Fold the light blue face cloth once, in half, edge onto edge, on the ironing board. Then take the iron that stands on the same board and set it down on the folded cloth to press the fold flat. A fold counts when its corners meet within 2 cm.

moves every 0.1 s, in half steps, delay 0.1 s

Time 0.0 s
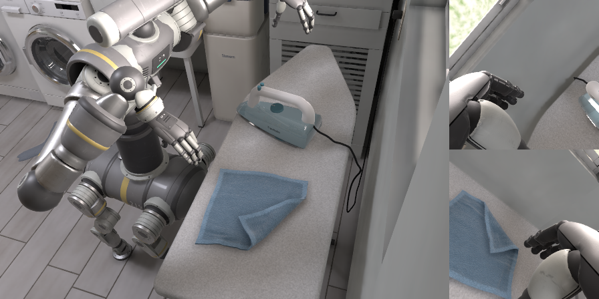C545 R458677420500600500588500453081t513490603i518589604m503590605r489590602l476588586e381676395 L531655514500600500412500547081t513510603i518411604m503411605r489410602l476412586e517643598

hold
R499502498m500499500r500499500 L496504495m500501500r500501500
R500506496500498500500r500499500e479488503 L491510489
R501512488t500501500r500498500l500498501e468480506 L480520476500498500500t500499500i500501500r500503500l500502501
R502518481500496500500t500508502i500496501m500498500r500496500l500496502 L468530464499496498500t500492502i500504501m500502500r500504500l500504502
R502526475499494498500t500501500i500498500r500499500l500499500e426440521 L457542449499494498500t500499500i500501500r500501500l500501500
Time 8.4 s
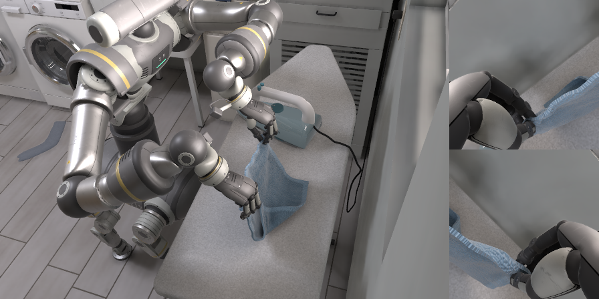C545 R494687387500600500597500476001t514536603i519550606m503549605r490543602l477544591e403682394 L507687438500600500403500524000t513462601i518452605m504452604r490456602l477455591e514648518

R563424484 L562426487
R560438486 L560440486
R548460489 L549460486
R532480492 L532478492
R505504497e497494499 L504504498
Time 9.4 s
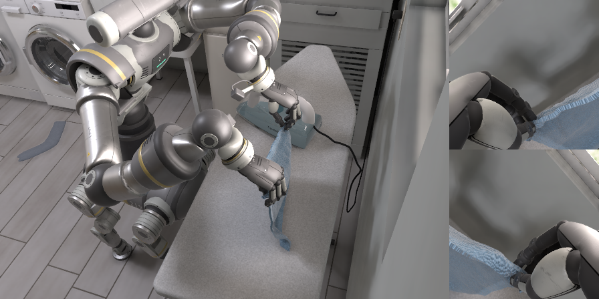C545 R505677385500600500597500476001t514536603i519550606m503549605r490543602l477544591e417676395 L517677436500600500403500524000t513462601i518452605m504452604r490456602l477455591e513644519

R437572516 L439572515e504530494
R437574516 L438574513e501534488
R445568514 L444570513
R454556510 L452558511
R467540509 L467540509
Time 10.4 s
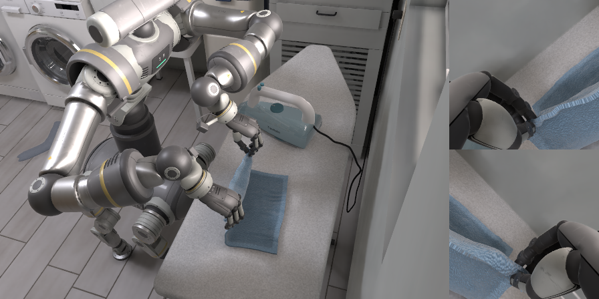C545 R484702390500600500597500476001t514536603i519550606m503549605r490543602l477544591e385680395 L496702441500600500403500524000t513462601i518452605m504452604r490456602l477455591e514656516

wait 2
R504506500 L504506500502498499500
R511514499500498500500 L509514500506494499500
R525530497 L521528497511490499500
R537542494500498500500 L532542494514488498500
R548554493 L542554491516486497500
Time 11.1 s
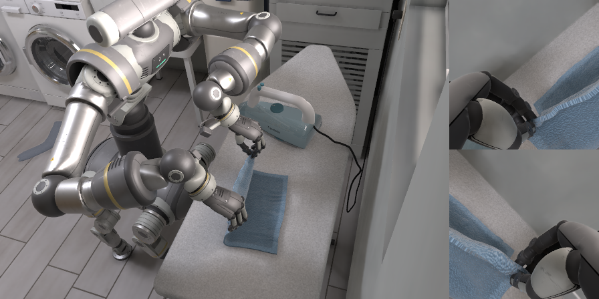C545 R486705390500600500597500477001t514536603i519550606m503549605r490543602l477544591e388682395 L498705441500600504402500520000t513462601i518452605m504452604r490456602l477455591e513657514

R551558492500498500500 L548558489516486497500
R549558491 L546558490514488498500t503485493e486540480
R541552490t501517492 L542552491513490499500e488542484
R529542491t501514494i498488496m500494498 L531542495508494498500t503486494
R519532493t501512495i499489496m500495498 L521532497505496497500t502487494i499511496
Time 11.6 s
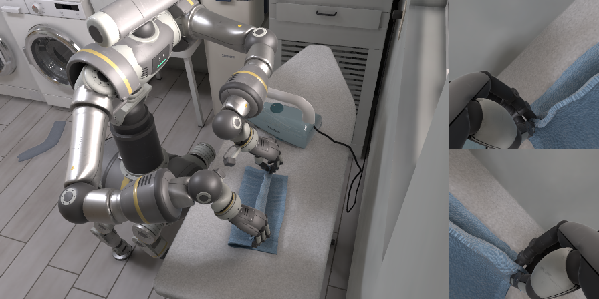C545 R498720387500600500598500478001t514535603i519550606m503549605r490543602l477544591e399691396 L510720439501598518400499508000t512462602i518452605m504451605r490456602l477455591e510666509

R511518495t500508497i499492497m500496498r500502500l500502500 L511520499t502492497i499508498m500504499r500499500l500499500
R506512499t500501499i500496498m501499499r500505500l500505500 L506510499t501502501i499502499m499501500r500495500l499495500e497516499
Rt499493501i499501500m501503500r500507500l501506500 L504504498t500510502i499497500m499497500r500492500l499494500e500514500
Rt499492501i500501500r500508500l500506500 Lt500511502i499496500l500493500
Rt499492501i500502500m500503500l500505500 Lt500511502m500497500
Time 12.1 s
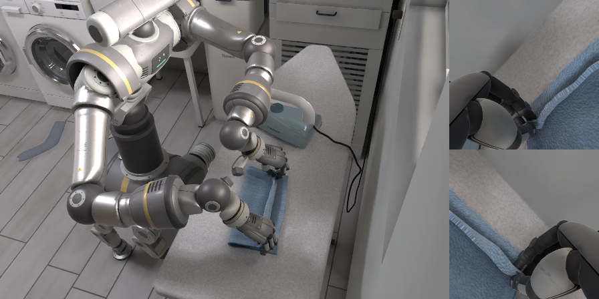C545 R502725386500600500598500478004t513533604i518550605m503549605r490547602l477548591e402694397 L513724438502598520400500507001t512465603i518451605m503451605r490452602l477451591e508671508

Rt500496501m500501500
Rt500499500l500502500 Lt500502500
Rt500499500i500501500m500501500r500501500l500502500 Lt500501500i500498500m500498500r500498500l500498500
Rt500499500i500502500m500502500r500502500l500503500 Lr500497500l500497500
hold
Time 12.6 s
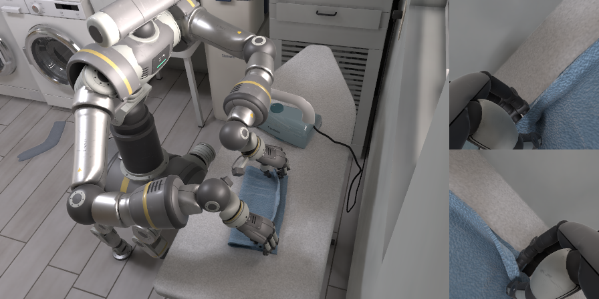C545 R502724386500600500598500478013t512526605i518552605m504552605r490552602l477553591e402694397 L513724438502598520400500507014t512474604i517448605m503448605r490448602l477446591e509671508

Rt500499500
Rm500501500r500501500 Lt500502500i500498500m500498500r500499500l500499500
Rt500497500i500503500m500503500r500503500l500503500 Lt500503500i500497500m500497500r500497500l500497500
Lr500498500
hold
hold
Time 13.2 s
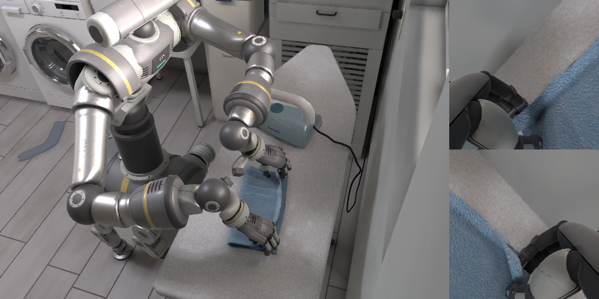C545 R501725386500600500598500478020t512523605i518556605m504556605r490556602l477558591e402694397 L513724438502598520400500507021t512477604i518444605m503444605r490443602l477442591e509671508

hold
Rt500499500m500501500r500501500l500501500 Lt500502500i500499500m500499500r500498500l500499500
R500494500t500497500i500503500m500503500r500503500l500503500 L498494501t500503500i500497500m500497500r500497500l500498500
R500486500t500499500i500501500m500501500r500501500l500501500 L499488503498500501500t500501500i500499500m500499500r500499500l500499500
R498474496t500497500i500503500m500503500r500503500l500503500 L501474506494504501500t500504500i500496500m500496500r500496500l500496500
R498462492t500499500i500501500m500501500r500501500l500501500 L502462510490508502500t501501500i500499500m500499500r500499500l500498500
R497454488t500496500i500504500m500504500r500504500l500504500 L504454514487510501500t501505500i500496500m500496500r500496500l500496500
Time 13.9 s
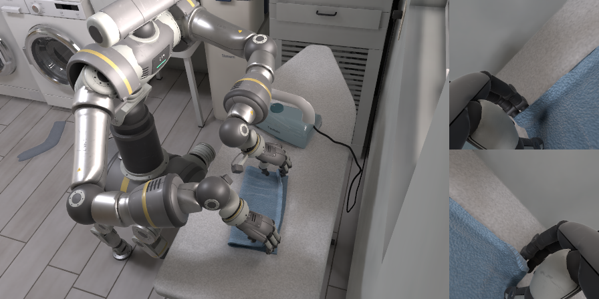C545 R501722386500600500598500478026t512520605i518559606m503559605r490559602l477561591e402693397 L513722439502598519400500508026t512480604i518441605m503441605r490441602l477439591e510669510

R496454486t501499500i500501500m500500499r499500500l501500500 L503454516487510501500t500501500i500499500m500499500r500499500l500499500
R496464486t501496500i500503500m500503500r500503500l500503500 L502464514490508502500t500503500i500497500m500497500r500497500l500497500
R499476489i500502500m500503500r500503500l500503500 L502476510494506501500t500502500
Rt500497500 L502488504
L501496502498500501500
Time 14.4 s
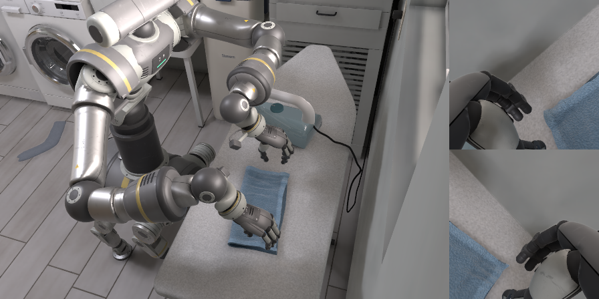C545 R501712383500600500598500478033t513516605i518562606m503562605r489563602l477564592e403689396 L514712442501600509401500516034t513484604i518437605m503437605r490437602l477435591e516665518

R500500500
hold
R497500499
R493498499500502500500 L500496500500504500500e502490504
R488494497500504500500 L500492504500508500500t500502500i500499500m500499500r500499500l500499500
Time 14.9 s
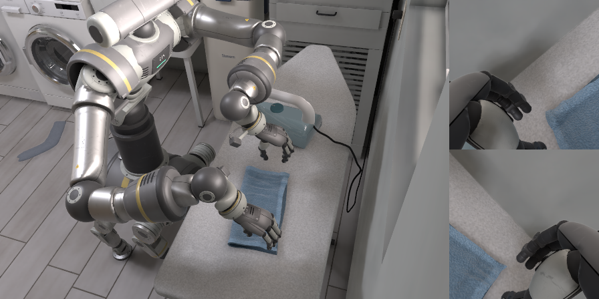C545 R501711383500600500598500478036t513515605i518563606m503564605r489564602l477566592e403689396 L514711442501600508401500516036t513485604i518437605m503437605r490436602l477434591e516665518

R478490495500506500500 L502482508498516501500
R467486491500508500500 L501476511498524501500t500501500i500499500m500499500r500499500
R457480487500512500500 L502468514498530501500t500502500i500498500m500498500r500498500l500498500
R449478486500514500500 L501464517496534502500t500501500
R445478486500514500500 L501462517496536502500t500503500i500497500m500497500r500497500l500497500
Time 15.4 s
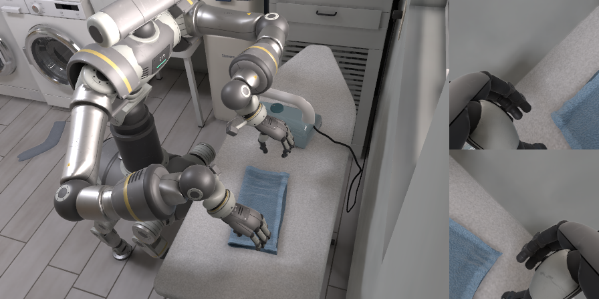C545 R494708381500600500596500472036t513515605i518563606m503564605r489564602l477566592e396686395 L514706444502600507405500532038t513486604i518435605m503435605r490435602l477433591e519661524

R445478486501514502500 L501464517496536502500t500501500i500499500m500499500r500499500l500499500
R447476485500514500500 L501462517497536503500t500503500i500497500m500497500r500497500l500497500e516480548
R448476487500514500500 L502462519497536503500t500501500i500499500m500499500r500499500l500499500
R448476487500512500500 L504462518496536502500t500503500i500497500m500497500r500497500l500498500
R447478485500512500500 L502464519496536502500t500501500i500499500m500499500r500499500
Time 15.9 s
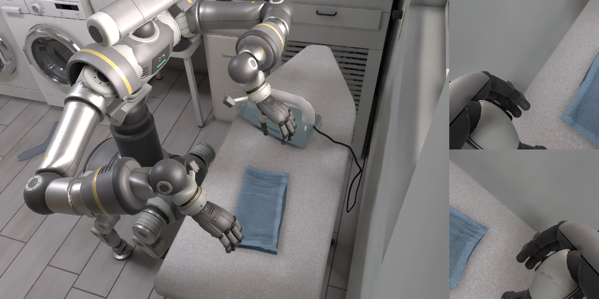C545 R479702377500600500591500459036t513515605i518563606m503564605r489564602l477566592e382678395 L515696449501600503421499562045t512489604i518432605m503432605r490432602l477429592e524657537

R451480485500512500500 L502466519497536503500t500503500i500497500m500497500r500497500l500497500
R456480490501512502500 L502470523498536501500t500501500i500499500m500499500r500499500l500499500
R465482492501510502500 L503478530498536501500t500503500i500497500m500497500r500497500
R474488492500508500500 L504484533499536503500t500502500i500499500m501499500r500499500l500499500
R482494495 L505490540501536502500t500502500i500498500m501498500r500498500l500500501e505504555
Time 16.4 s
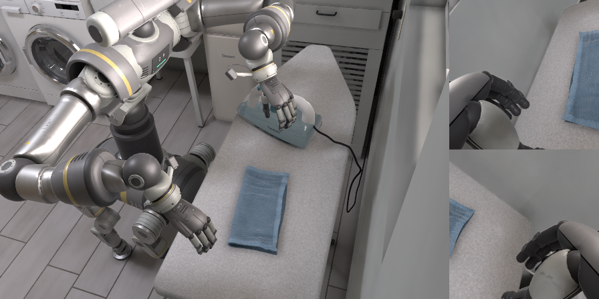C545 R467697374500600500587500450036t513515605i518563606m503564605r489564602l477566592e370668397 L515688455501600500446500584050t512492604i518430605m503429605r490429602l477427592e527657550

R488496497500502500500 L504494542500536500500m500499500l500498500e504504557
R490496498500502500500 L503496545500536500500t500502500i500498500m500498500r500498500
R492496497 L505498544500538500500l500499500
R491496495500502500500 L505496544500538500500l499497499
R490496498500502500500 L503496545500536500500t500502500i500499500m500499500r500499500l499496499
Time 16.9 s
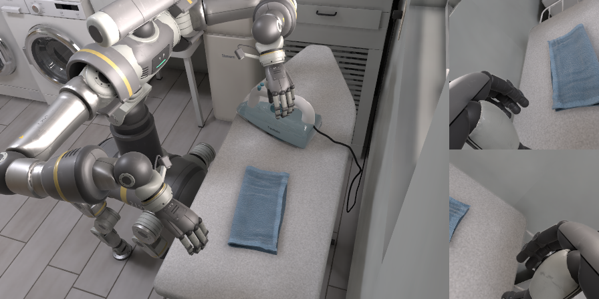C545 R463695373500600500585500447036t513515605i518563606m503564605r489564602l477566592e367665399 L516686466500600500477500597055t512494605i518427605m503427605r490427602l478427592e528659564

R490496498500502500500 L503496545502536499500i500499500m500499500r500499500
R492496497500502500500 L505496544502536499500i500498500m500498500r500498500
R492496497500502500500 L505496544500536500500m500499500
R490496498500502500500 L506498546501538502500t500501500m500499500l500499500
R490496498500502500500 L506496546501538502500
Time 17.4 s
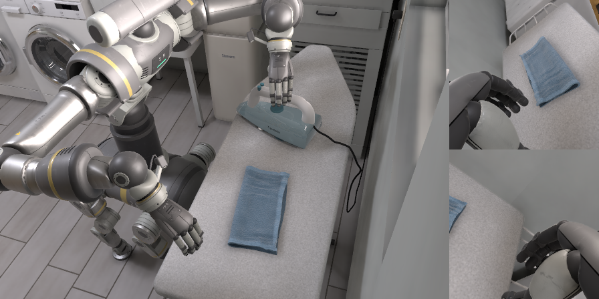C545 R461694372500600500584500446036t513515605i518563606m503564605r489564602l477566592e365662400 L517685478501600500511500599058t512496605i518425605m503425605r490425602l477424591e527663576

R492496497500502500500 L503496545500536500500t501501500i500499500m500499500r500499500l500499499
R492496497500502500500 L503496545500536500500e495504527
R490496498500502500500 L504496542500536500500t500501500m500499500r500499500l500498499e495502522
R491496500500502500500 L504498538502532499500t500501500m500499500
R493496499500502500500 L502498532502528499500
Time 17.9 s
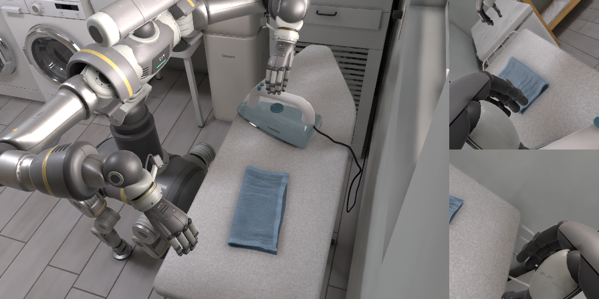C545 R459693371500600500583500444036t513515605i518563606m503564605r489564602l477566592e362660401 L518684490500600499543501590060t513497605i518424605m503424605r489424602l477425592e526665583

L502498523500520500500
R499500498 L502498514500512500500
R499500498
L501500502
hold
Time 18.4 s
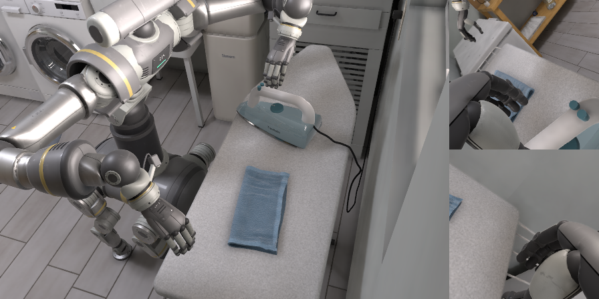C545 R458692371500600500583500444036t513515605i518563606m503564605r489564602l477566592e362659401 L519683495500600500557500582061t513497605i518424605m503424605r489423602l478425592e525666585

hold
L500512500r500501500l499498499
L501524497t500499500i500501500m500502500l499500500
L503542497501498502500i499500500m500501500r500504500
L503556497t500491500i500504500m500503500r500505500l499502500
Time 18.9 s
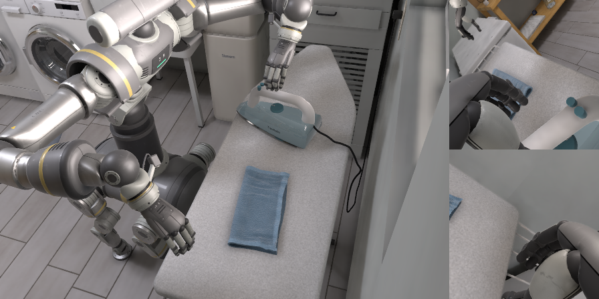C545 R457692371500600500583500444036t513515605i518563606m503564605r489564602l477566592e362659401 L519687495500600500557500582060t513497605i518424605m503424605r489424602l477426592e525667585

L504560498t500499500i500501500m500501500r500501500l500499500
L502556499t500497500i500504500m500504500r500502500l500501499e496518511
L500546500t500496500i500504500m500505500r500505500
L500532500t500496500m500505500r500505500l499502499
L500516500t500496500i500504500m500505500r500505500l499503500
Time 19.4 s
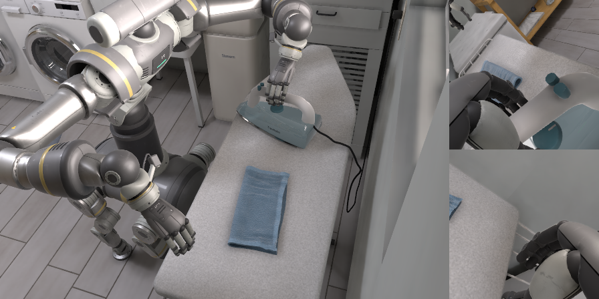C545 R458692371500600500583500444036t513515605i518563606m503564605r489564602l477566592e362659401 L520701495500600500556500583049t513491605i518429605m504429605r490430602l477429592e524673587

Lt500497500i500502500m500501500
Lt501486498i500508499m500504499
Lt500500499i500501500m500501500r500501500
Lt500499500i500503500m500505500r500504500l500504500
Lt499501501i500503501r500505500
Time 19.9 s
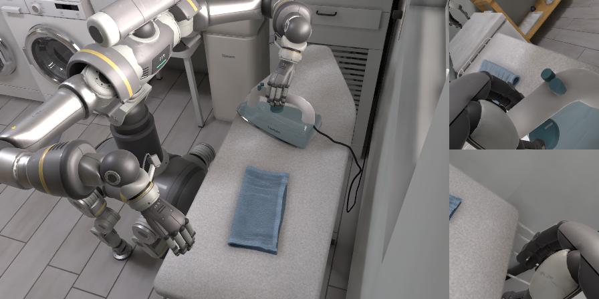C545 R458692371500600500583500444036t513515605i518563606m503564605r489564602l477566592e362659401 L520702495500600500556500583037t513484604i518435605m504434605r490434602l477432592e524674588

Li500504500m500505500l500504500
Lt501487498i500507499
Lt500499500i500501500m500501500l500501500
Lt500498500i500503500m500503500r500503500l500503500
Lt499500501i500503500m500505500r500505500l500504500
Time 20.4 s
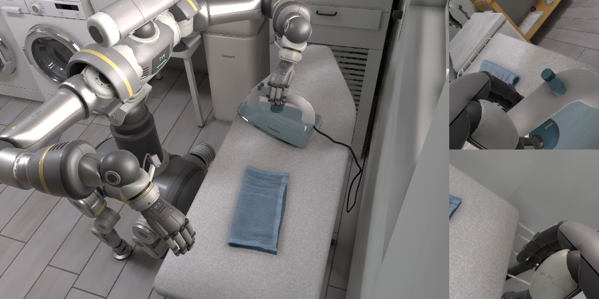C545 R458692371500600500583500444036t513515605i518563606m503564605r489564602l477566592e362659401 L520702495500600500556500583027t513479604i518440605m504439605r490439602l477437592e524674588

Li500504500l500504500
Lt500492498i500504499m500501499
L500502500t502482495i500509498m500503499l500501500
Lt500501500i500500501m500500501l501502500
L500500500i500498501m500502501r500504500l501500500
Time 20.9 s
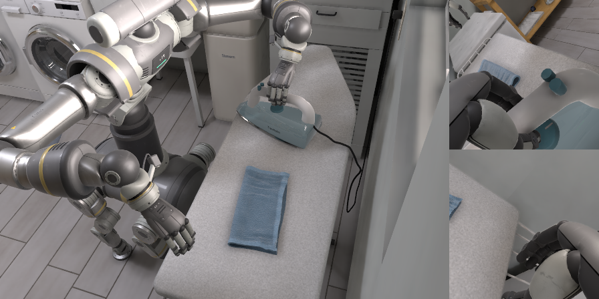C545 R458692371500600500583500444036t513515605i518563606m503564605r489564602l477566592e362659401 L520702495500600500556500583013t513471603i518446605m504444604r490443602l476440592e524674588

Lm500503501r500505500
Lt500496499i500505499m500502499
Lt502478493i500513496m500505498r500504499
Lt504466484i499520492m500508496r500506498l500501500
Lt504469483i499519492r501507498
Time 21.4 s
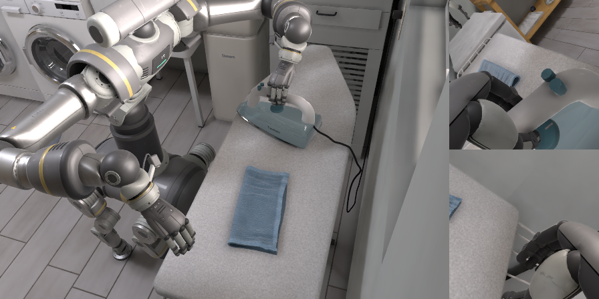C545 R458693371500600500583500444036t513515605i518563606m503564605r489564602l477566592e362659401 L520702495500600500556500583010t513471603i518448605m504448604r489447602l477440592e524674587

Lt504473486r501506498l500502499
Lt503478489i500516494m500502499l500503499
Lt503476487i499518493m500503499r500505498
Lt504473485i499519493l500503500
Lt504471483i499520492m500505498
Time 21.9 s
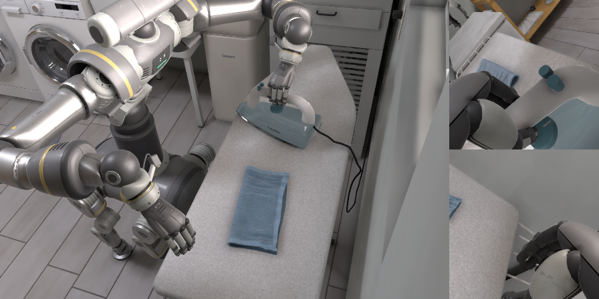C545 R458692371500600500583500444036t513515605i518563606m503564605r489564602l477566592e362659401 L520703495499600501556500583004t513467602i515449604m503451603r490450602l477441591e524675588

Lt504472484l501503500
Li500521491m500504499
Lm500502500l500503500
hold
hold
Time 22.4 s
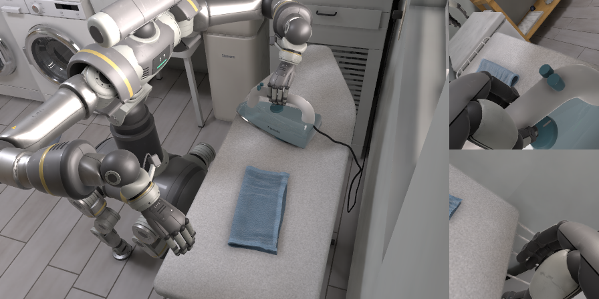C545 R458692371500600500583500444036t513515605i518563606m503564605r489564602l477566592e362659401 L520703495500600501556500583002t513467602i517450604m503453603r489451601l477442592e524674588

Lm501502499l502504499
hold
L500490500
L500486500
L498476501
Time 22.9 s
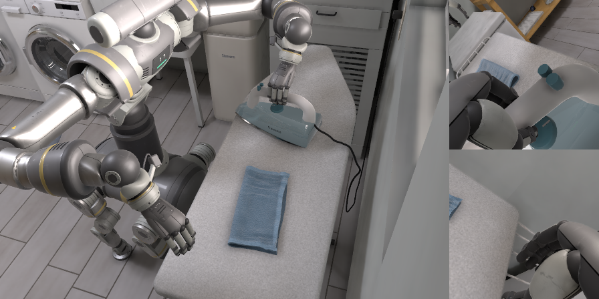C545 R458692371500600500583500444036t513515605i518563606m503564605r489564602l477566592e362659401 L520703495500600501556500583002t513467602i517450604m504454603r489452601l477443591e524674587

R498500501 L498466501
L497458499
L497450499
L498454501
L498466501
